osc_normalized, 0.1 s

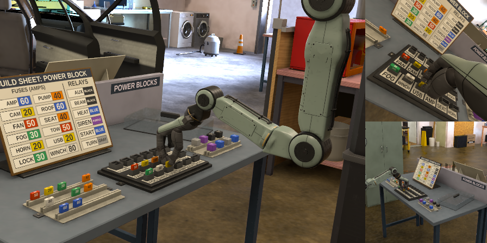R 524 50 53, 0 1 -100, 100 1 0, 2, tips 19 44 148, 29 65 150, 7 66 149, -14 51 67. Base. Camera -454 1342 613, 57 -78 -25, -80 -60 8

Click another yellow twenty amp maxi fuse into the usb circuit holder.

[0.004, -0.003, -0.024, 0.000, 0.000, 0.000, 1.00, 0.000, 0.000, 0.000, 0.000, 0.000, 0.000, 0.000, 0.000, 0.000, 0.000, 0.000, 0.000, 0.000, 0.000, 0.000]
